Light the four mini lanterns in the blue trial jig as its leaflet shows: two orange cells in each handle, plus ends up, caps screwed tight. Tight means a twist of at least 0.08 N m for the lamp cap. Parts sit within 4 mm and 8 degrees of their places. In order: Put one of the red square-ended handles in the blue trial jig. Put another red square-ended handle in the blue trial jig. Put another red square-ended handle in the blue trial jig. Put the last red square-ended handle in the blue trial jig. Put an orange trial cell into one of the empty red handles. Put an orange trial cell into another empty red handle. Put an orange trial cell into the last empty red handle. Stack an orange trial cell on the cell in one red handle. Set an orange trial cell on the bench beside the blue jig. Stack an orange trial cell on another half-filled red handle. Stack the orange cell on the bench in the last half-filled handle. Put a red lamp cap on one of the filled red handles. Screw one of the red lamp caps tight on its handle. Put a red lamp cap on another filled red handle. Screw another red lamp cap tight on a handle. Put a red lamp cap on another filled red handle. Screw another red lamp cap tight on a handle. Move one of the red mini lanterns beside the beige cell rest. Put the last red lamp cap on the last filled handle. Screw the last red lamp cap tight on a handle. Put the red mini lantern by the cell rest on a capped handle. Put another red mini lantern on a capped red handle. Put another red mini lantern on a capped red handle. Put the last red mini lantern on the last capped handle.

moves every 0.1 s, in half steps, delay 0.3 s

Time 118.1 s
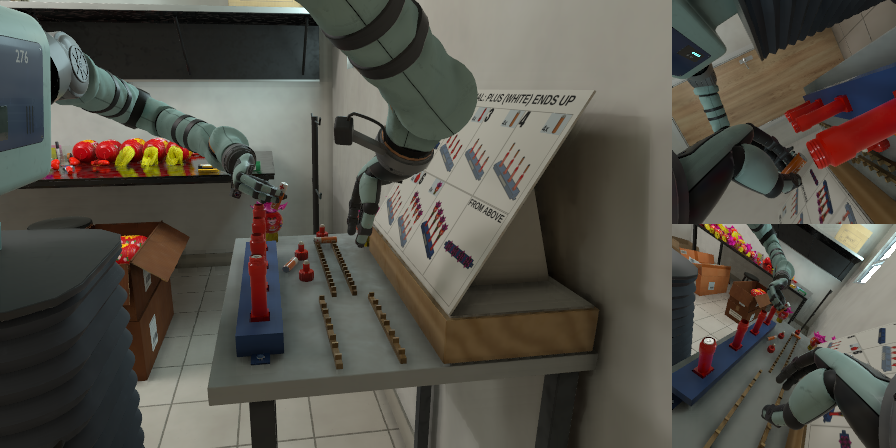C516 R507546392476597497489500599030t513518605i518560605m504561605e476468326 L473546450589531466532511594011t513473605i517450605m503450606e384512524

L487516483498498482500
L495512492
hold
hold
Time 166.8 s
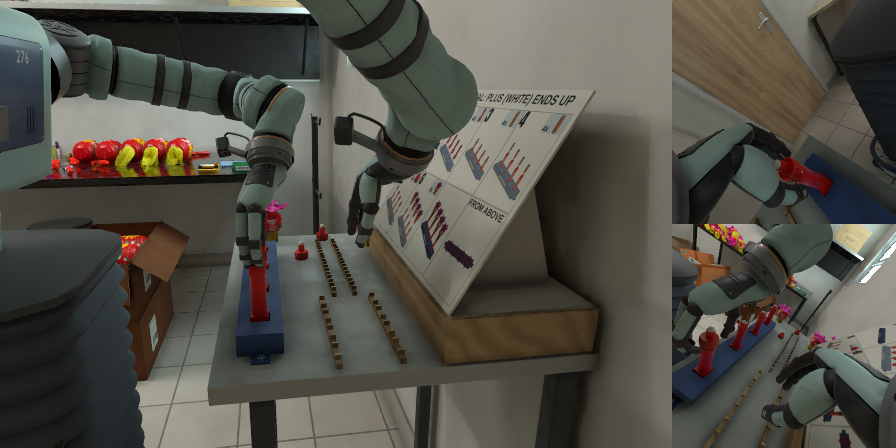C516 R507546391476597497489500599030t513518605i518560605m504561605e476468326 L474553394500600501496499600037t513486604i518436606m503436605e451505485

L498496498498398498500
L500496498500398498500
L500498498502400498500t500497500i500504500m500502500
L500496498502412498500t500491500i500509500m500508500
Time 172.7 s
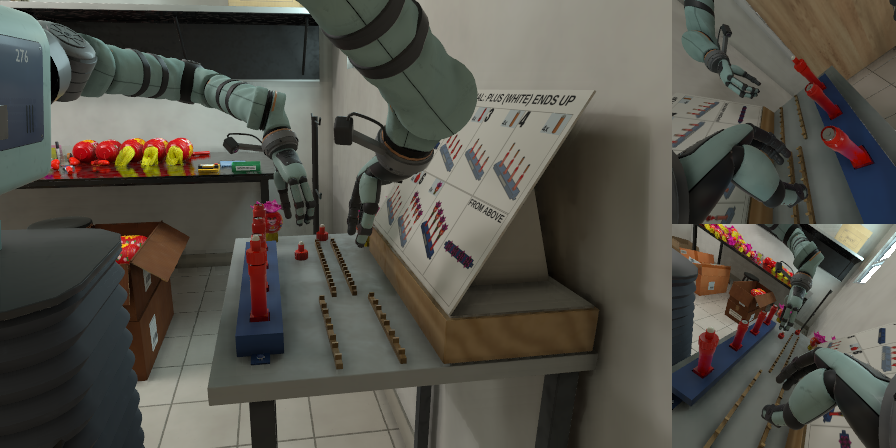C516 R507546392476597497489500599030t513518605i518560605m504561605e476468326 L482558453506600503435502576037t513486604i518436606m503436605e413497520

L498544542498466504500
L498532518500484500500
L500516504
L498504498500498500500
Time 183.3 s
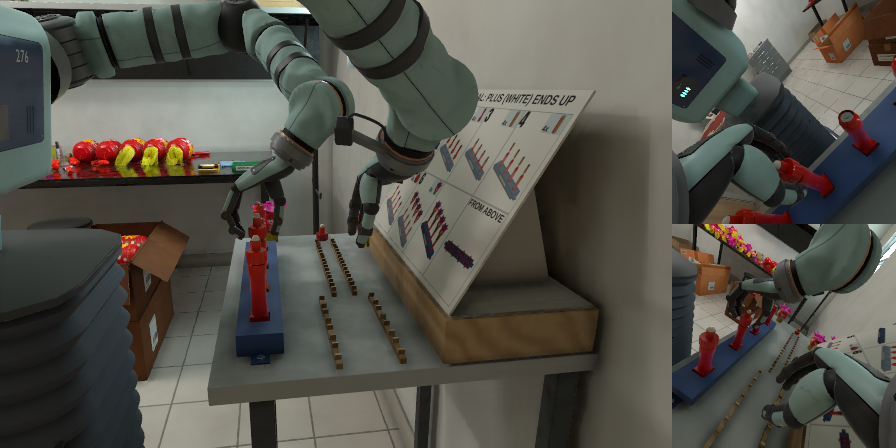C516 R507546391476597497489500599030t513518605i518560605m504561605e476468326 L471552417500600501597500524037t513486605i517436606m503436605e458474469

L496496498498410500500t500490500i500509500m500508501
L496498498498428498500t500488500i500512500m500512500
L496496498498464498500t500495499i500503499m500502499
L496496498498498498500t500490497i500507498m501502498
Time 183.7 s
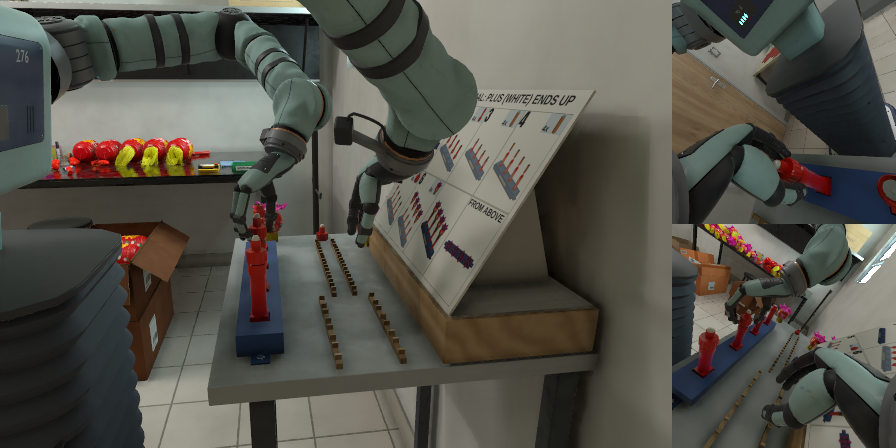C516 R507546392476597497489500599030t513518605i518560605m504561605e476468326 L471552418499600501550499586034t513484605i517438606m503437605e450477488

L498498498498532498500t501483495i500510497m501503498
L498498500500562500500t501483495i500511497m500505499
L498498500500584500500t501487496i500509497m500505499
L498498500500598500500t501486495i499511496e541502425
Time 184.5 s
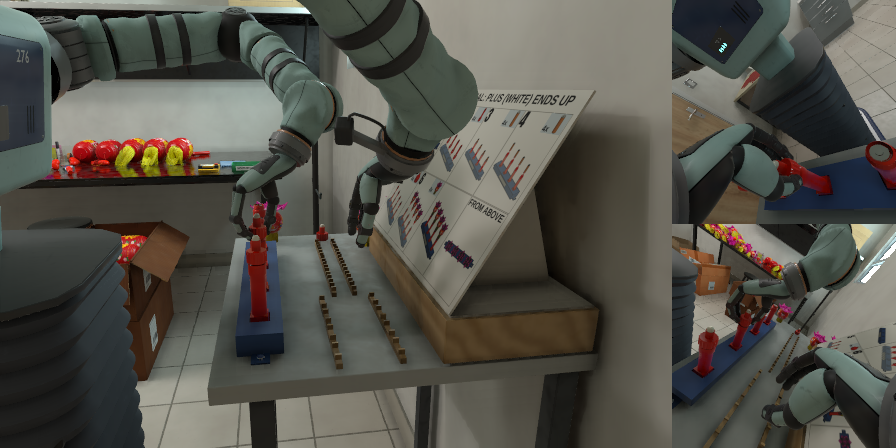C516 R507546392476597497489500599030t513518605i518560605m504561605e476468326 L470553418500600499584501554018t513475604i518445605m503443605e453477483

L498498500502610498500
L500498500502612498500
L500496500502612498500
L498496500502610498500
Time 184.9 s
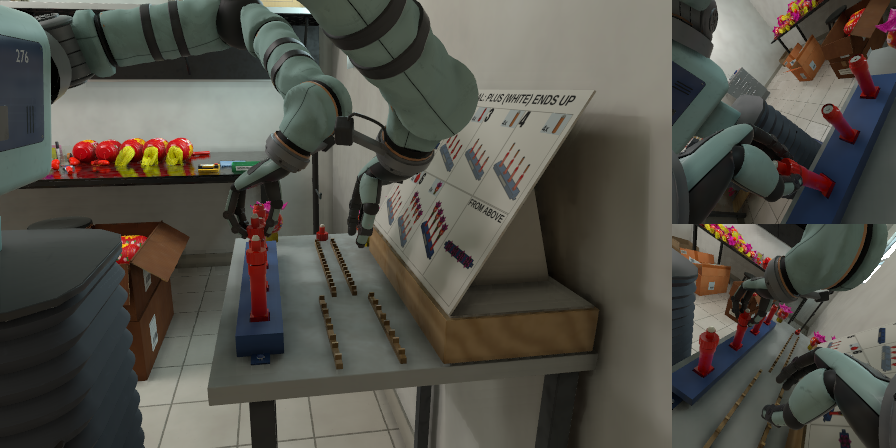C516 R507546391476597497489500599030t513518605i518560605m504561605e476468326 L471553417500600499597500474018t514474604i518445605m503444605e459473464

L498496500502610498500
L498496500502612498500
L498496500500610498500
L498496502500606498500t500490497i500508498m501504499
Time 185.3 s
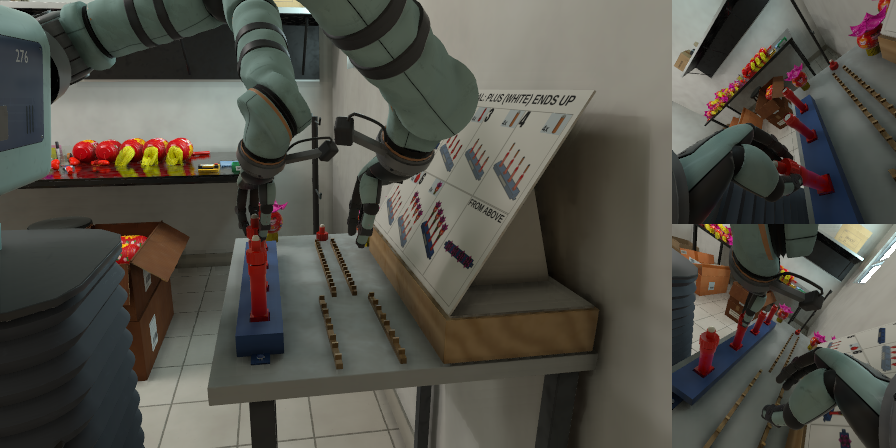C516 R507546391476597497489500599030t513518605i518560605m504561605e476468326 L471553417500600499545500411018t514474604i518445605m503444605e458465449

L496496502500594500500t500497499i500503499m500501499
L496496500500572500500t500501500i500499500m500499500
L498498500500540500500t500501500i500498500
L498498502500512500500t500501500i500498500m500498500
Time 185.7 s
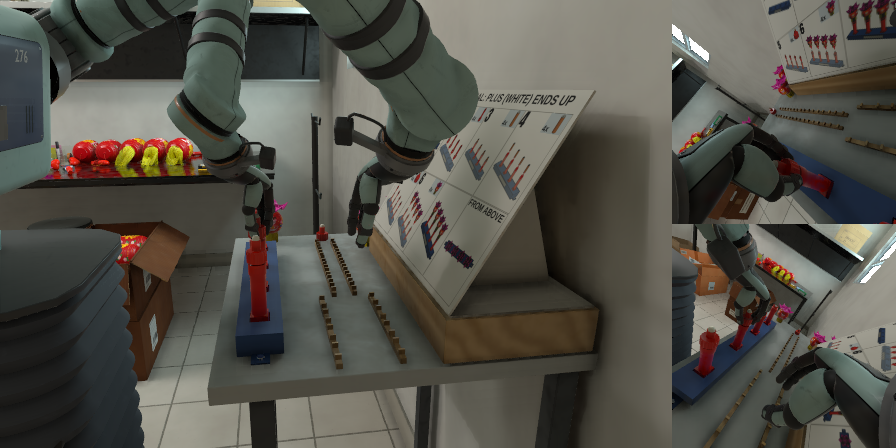C516 R507546391476597497489500599030t513518605i518560605m504561605e476468326 L471553417500600500465500406018t514475604i518445605m503444605e454456443

Lt500502500i500498500m500497500
Lt499507500i500494500m500494500
Lt499508500i500494500
hold
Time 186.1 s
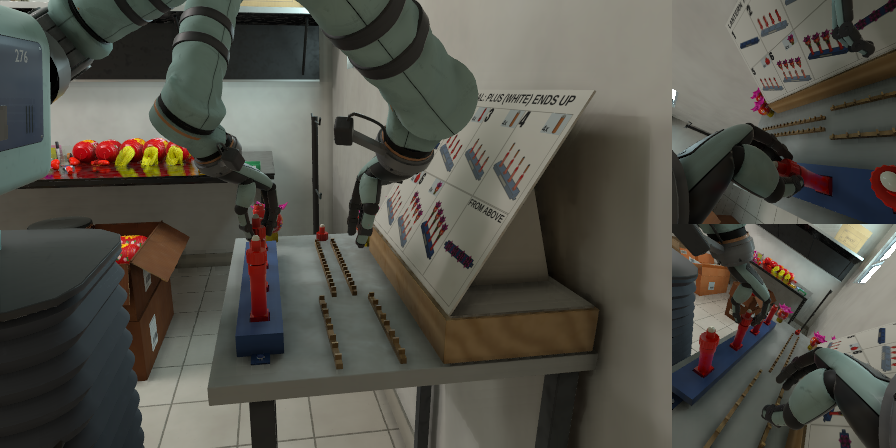C516 R507546391476597497489500599030t513518605i518560605m504561605e476468326 L471553417500600500442500418023t514477604i518443605m503441605e453452444

Lm501499500
L498498504i500499500
hold
hold
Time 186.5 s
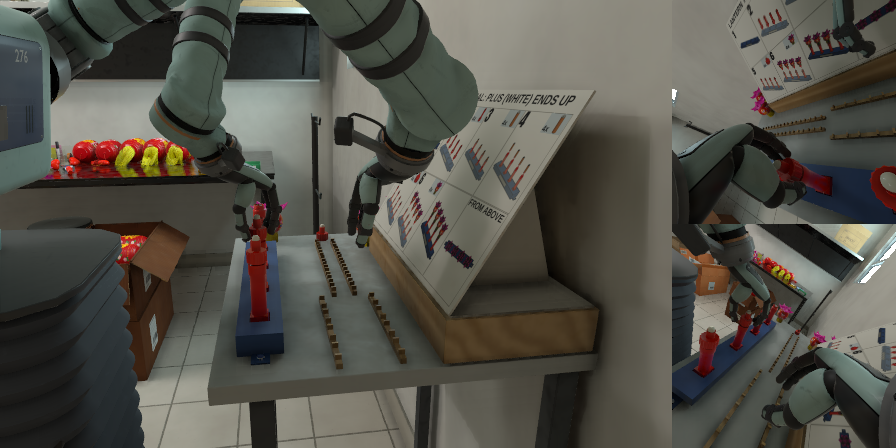C516 R507546391476597497489500599030t513518605i518560605m504561605e476468326 L471553417500600500442500418035t513484604i518437605m503436605e453452444

hold
L498496500500472498500
L500496500500438498500
L500496500500414500500
L498498502498398500500
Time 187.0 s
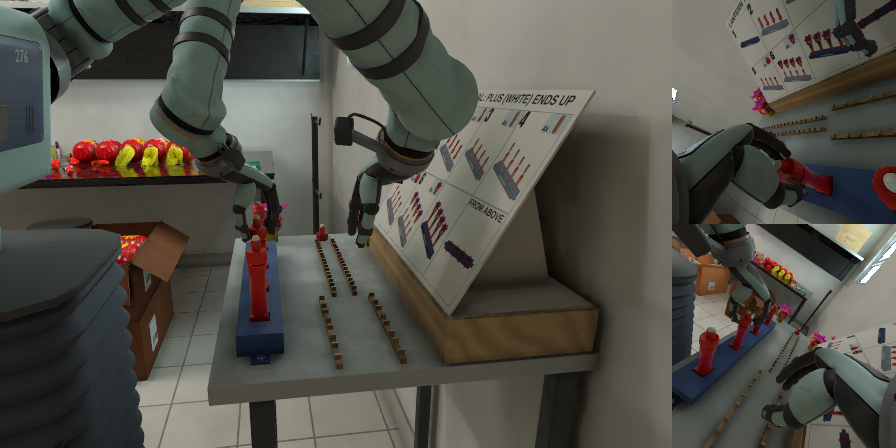C516 R507546391476597497489500599030t513518605i518560605m504561605e476468326 L471553417500600500442500418036t513485604i518436605m504436605e453452444

L498498502498392500500
L498498502500392500500
L498498504500392500500
L498498504498392500500
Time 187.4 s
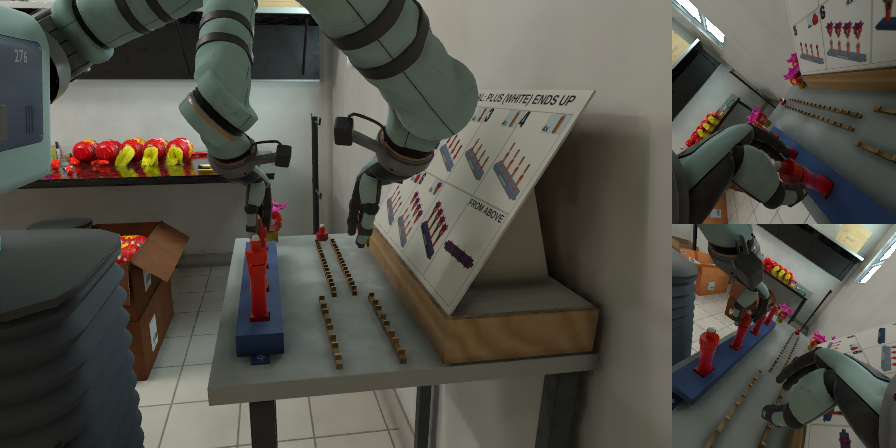C516 R507546391476597497489500599030t513518605i518560605m504561605e476468326 L471553417501600500501500400036t513485604i518436605m504436605e456458444

L496498504498392500500
L496498502498392500500
L498498502498392500500
L498498504498392500500
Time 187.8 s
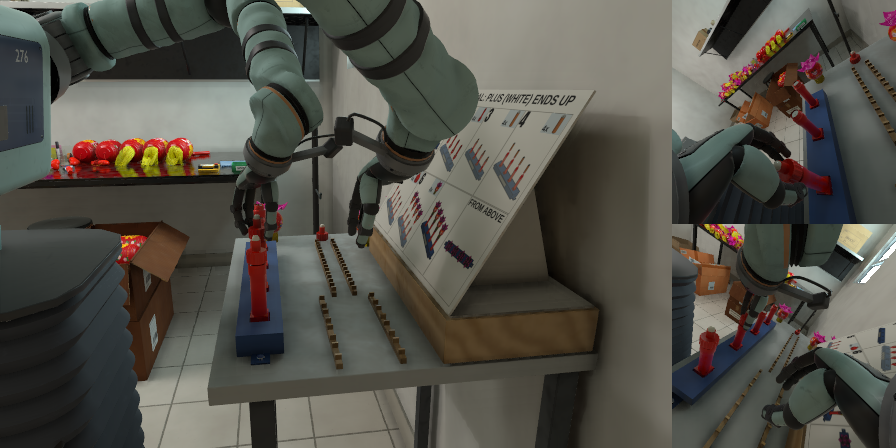C516 R507546391476597497489500599030t513518605i518560605m504561605e476468326 L471552417501600500576500435036t513485604i518436605m504436605e459468452

L496498504498392500500e478522590
L496498502498392500500
L496498500498392500500
L496498500498398498500t500498500i500502500m500502500
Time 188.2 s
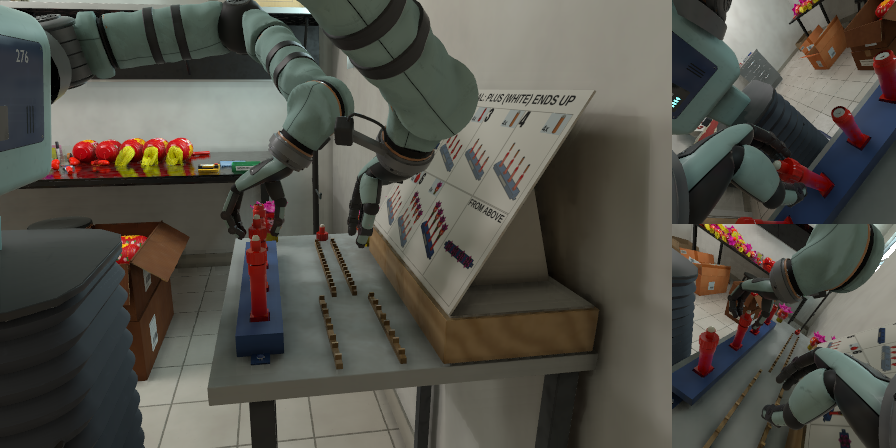C516 R507546391476597497489500599030t513518605i518560605m504561605e476468326 L471552417500600501599499513036t513485604i518436605m504436605e458476470

L496498500498412498500t500492500i500508500m500508500
L496496498498430500500t499489500i500512500m500511500
L496496498498462500500t500499500i500501500m500499500
L498496498498498498500t500494499i500503499m500500499
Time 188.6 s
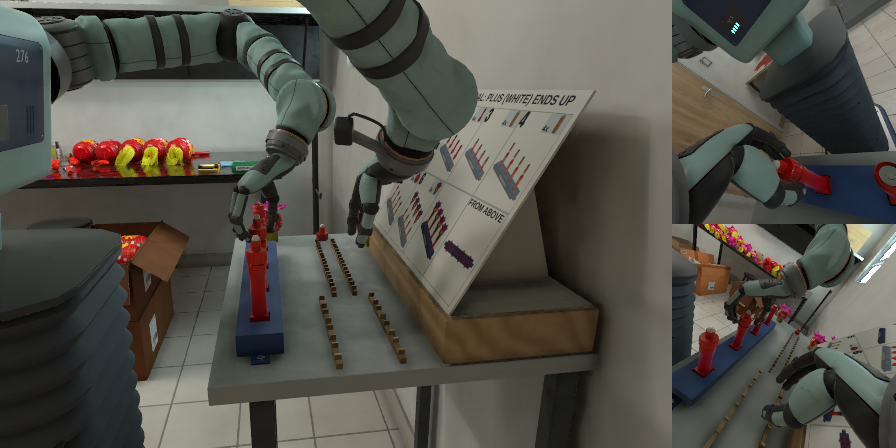C516 R507546391476597497489500599030t513518605i518560605m504561605e476468326 L471553418500600501558499582035t513484604i518437605m504437605e450477489

L498498500498534498500t501488497i499506498m500502499
L498498500500562498500t501483495i499511497m500507498
L500498500500582498500t501488497i499508498m500505499
L498498498502596500500t501487496i500509497m500506498
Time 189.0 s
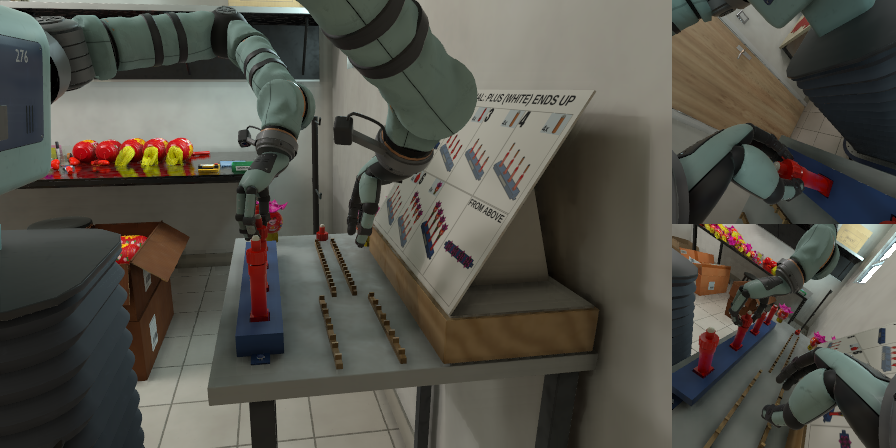C516 R507546391476597497489500599030t513518605i518560605m504561605e476468326 L470552417500600500530500595024t513479604i518443605m504441605e446476494

L498498498502606500500
L498498498502610500500t500486496i500510498
L498496498502610498500i499509498
L498496498502610498500
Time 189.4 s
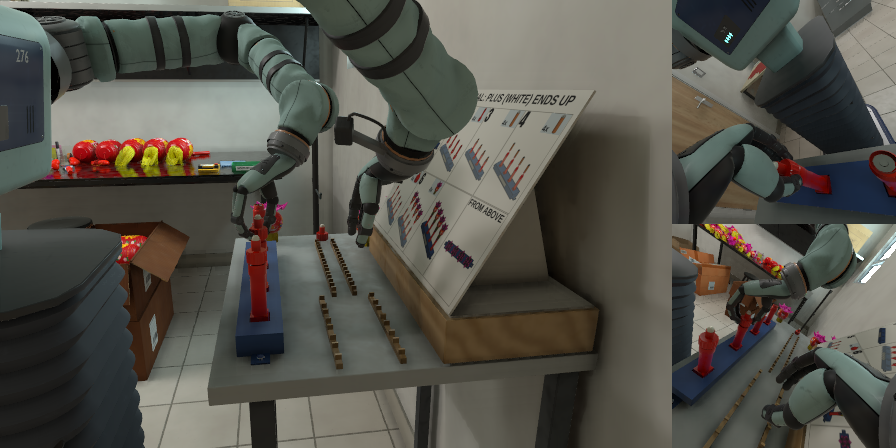C516 R507546392476597497489500599030t513518605i518560605m504561605e476468326 L471553418500600500578500563018t514475603i517445605m503443604e453478484

L498498500502610498500e511464405
L498498500502612498500
L498498500502612498500
L498498500502610498500
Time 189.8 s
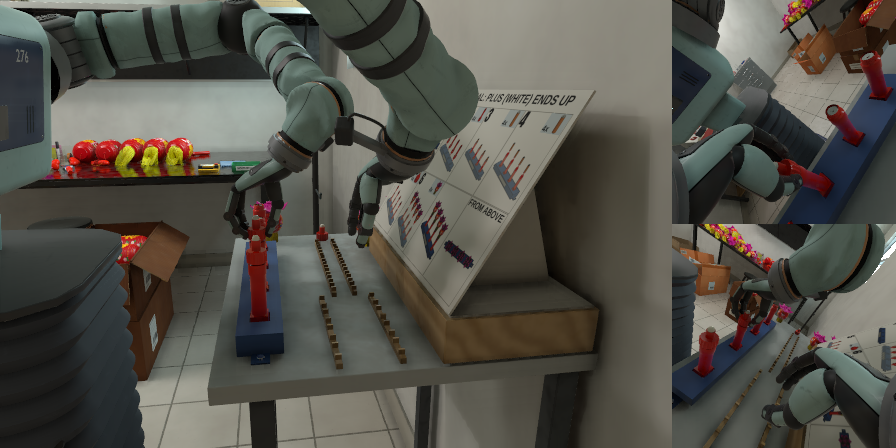C516 R507546391476597497489500599030t513518605i518560605m504561605e476468326 L471553418500600499599500484018t514475604i517446605m503443604e459474464

L498498500502610498500
L498498500502610498500
L498496500502610500500t498486496i500509497m501506499
L498496502500608500500t499490497i500507498m501504499
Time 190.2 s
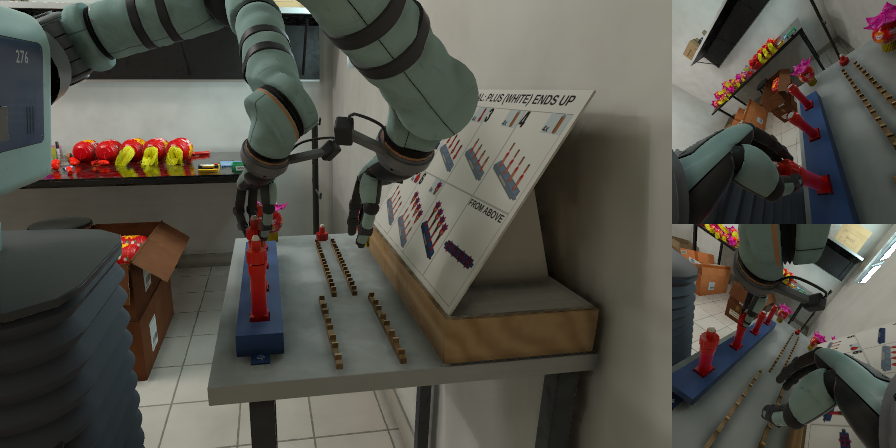C516 R507546391476597497489500599030t513518605i518560605m504561605e476468326 L471553417500600499554499416018t514475604i517446605m503443604e458465449

L498498502500594500500t500497499i500502499m500502499
L496498502500572498500t501500500i500499500m500500499
L496498500500540500500t501501500i500498500m500499500
L498496500500512500500t500501500i500498500m500498500
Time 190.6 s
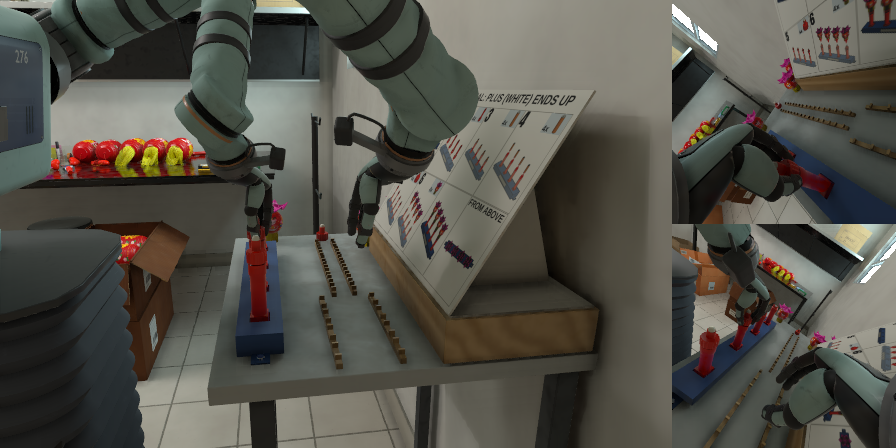C516 R507546391476597497489500599030t513518605i518560605m504561605e476468326 L471553417500600500473500404018t513475604i518446605m503443605e454456443

Lt500502500i500498500m500497500
Lt499507500i500494500m500494500
Lt499508500i500493500m500494500
Lm500497500
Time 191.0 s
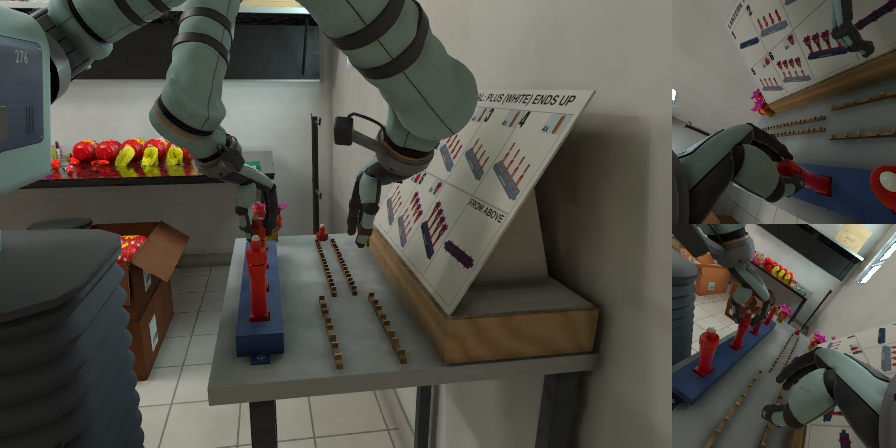C516 R507546391476597497489500599030t513518605i518560605m504561605e476468326 L471553417500600500442500419022t514477604i518444605m503442605e453452443

L498498502500498500500
L498498502500474500500
L498498502500442500500m500500501
L498498502500416500500
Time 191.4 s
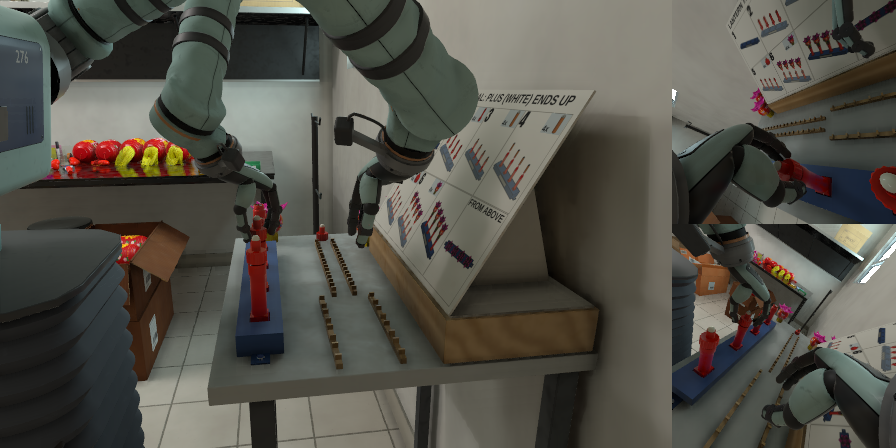C516 R507546391476597497489500599030t513518605i518560605m504561605e476468326 L471553417500600500442500419035t513484604i518437605m503436605e453452443

L498498502500398500500
L498498502498392500500
L498498504498392500500
L498498504500392500500
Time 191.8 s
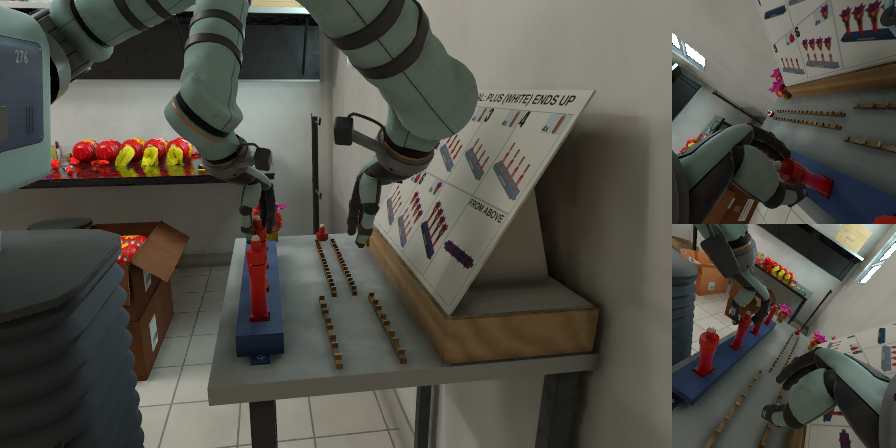C516 R507546391476597497489500599030t513518605i518560605m504561605e476468326 L471553417500600500478500402036t513485604i518436605m503436605e455456443

L496498504500390500500
L496498502500392500500
L498498502498392500500
L498498504498392500500
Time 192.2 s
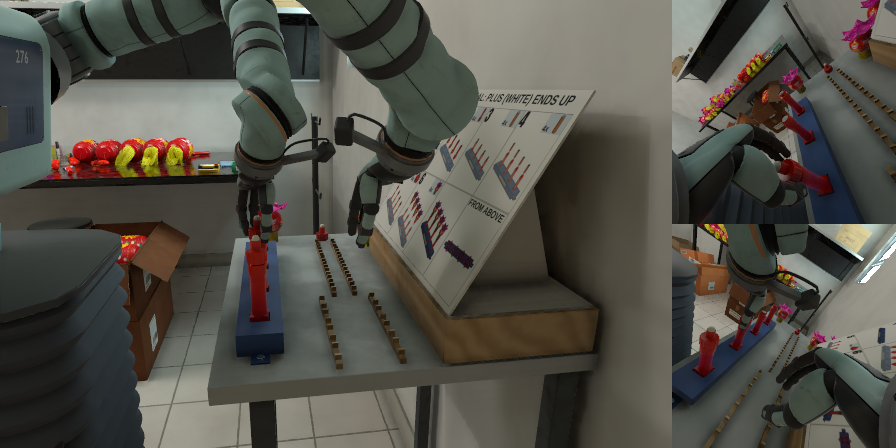C516 R507546391476597497489500599030t513518605i518560605m504561605e476468326 L471553417500600500559500419036t513485604i518436605m503436606e458465449

L496498504498392500500
L496498502498392500500
L496498502498392500500
L496498502498392498500
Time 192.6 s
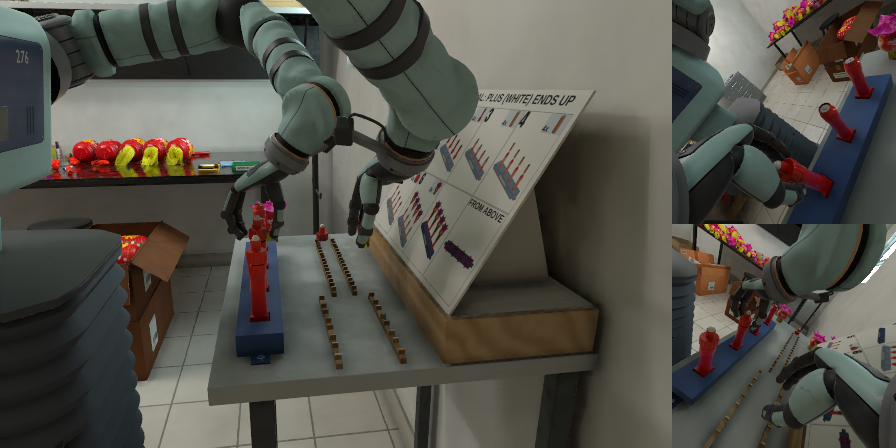C516 R507546391476597497489500599030t513518605i518560605m504561605e476468326 L471553417500600500600500490036t513485604i518436605m503436606e459474465

L496498500498396498500t499498501i500501501m500503500
L496496498498410500500t499493501i500507501m500508500
L498496498498426500500t500488500i500512500m500512499
L498496498498460498500t500496499i500503499m500502499
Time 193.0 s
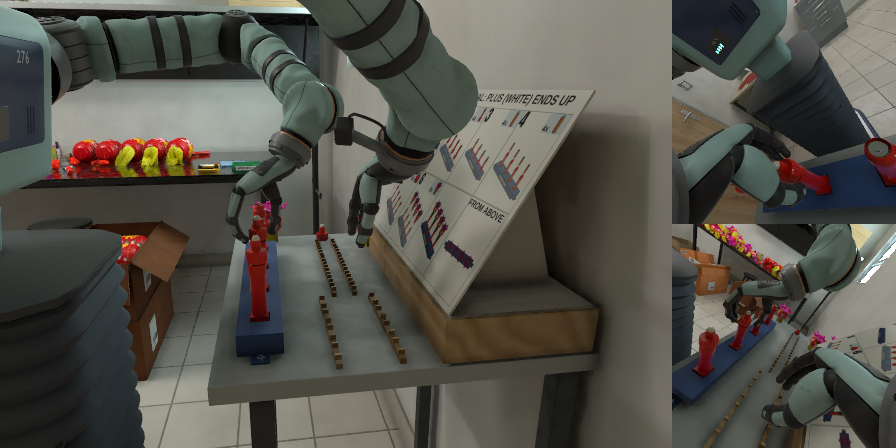C516 R507546391476597497489500599030t513518605i518560605m504561605e476468326 L470553418500600501573499568036t513485604i518436605m503436606e452479485

L496496500498494498500t501488497i500508498m500505499
L498498500498528498500t502480493i499512496m501506498
L498498498500556500500t503474490i499518494m501510497
L498498498500576500500t502476491
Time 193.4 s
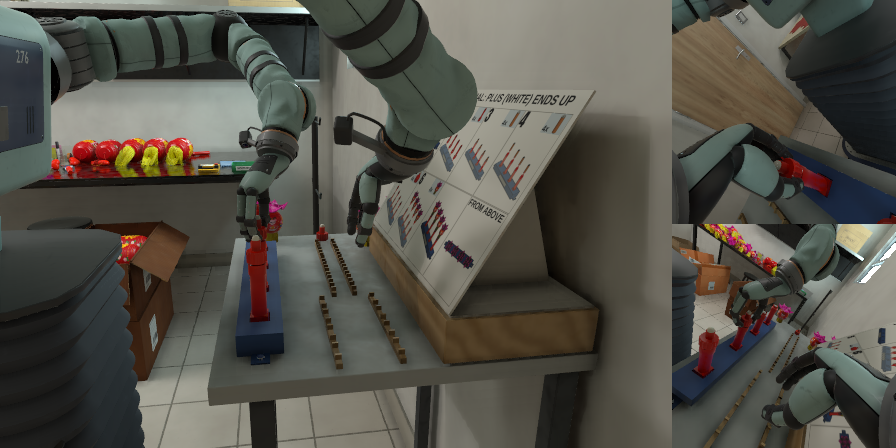C516 R507546392476597497489500599030t513518605i518560605m504561605e476468326 L470553418500600501528500596022t513478605i518444606m503444605e446477494

L498498500500590498500
L498498500502598498500
L498496498502600500500e536484409
L498496498502602500500
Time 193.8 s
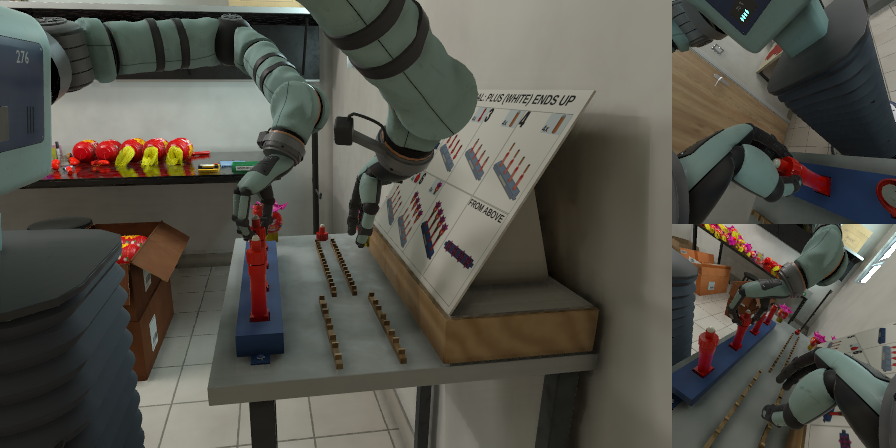C516 R507546392476597497489500599030t513518605i518560605m504561605e476468326 L470553418500600499568500573018t513475604i517444605m504446605e452480486

L498498500502602498500
L498498500502602498500
L498496500502602498500
L500496500502602498500
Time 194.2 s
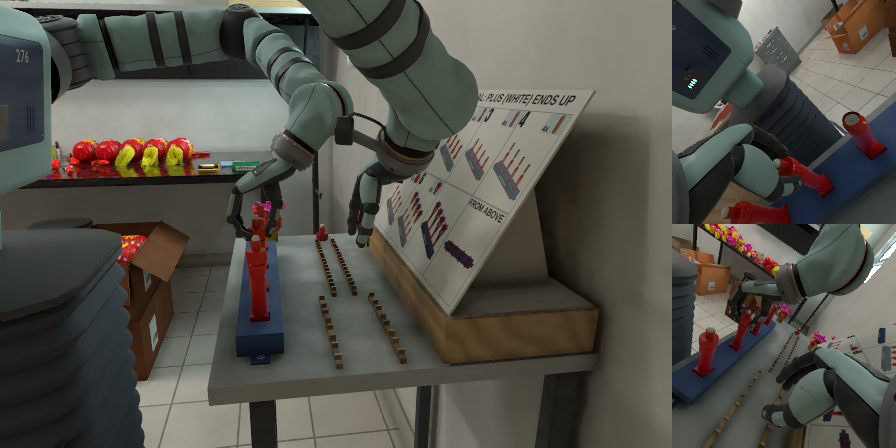C516 R507546391476597497489500599030t513518605i518560605m504561605e476468326 L471553418500600499599500515018t513475604i517444605m504446605e457477471

L500496500502604498500
L498496502502604498500
L498498502500602498500
L498498500500588498500
